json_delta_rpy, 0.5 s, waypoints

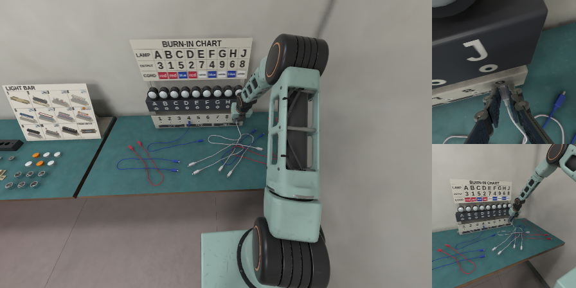R 705 -38 70, 50 -1 -87, -2 -100 0, 17. Camera -3 130 709, 64 -4 -77, -6 -100 0

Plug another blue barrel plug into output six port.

{"arm": {"position": {"x": -3.4, "y": 0.2, "z": 4.3}, "rotation": {"roll": 0.0, "pitch": -0.1, "yaw": 0.0}, "grip": 0.22}}
